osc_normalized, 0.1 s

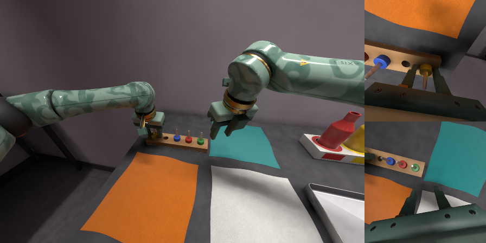R 541 -44 983, 23 11 -97, 46 -89 1, 43. L 599 214 890, 26 0 -97, 0 100 0, 41. Base. Camera 225 17 1234, 81 16 -57, 20 -98 0

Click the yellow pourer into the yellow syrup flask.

[0.000, 0.000, 0.000, 0.000, 0.000, 0.000, 0.22, 0.000, 0.000, 0.000, 0.000, 0.000, 0.000, 0.99, 0.000, 0.000, 0.000]
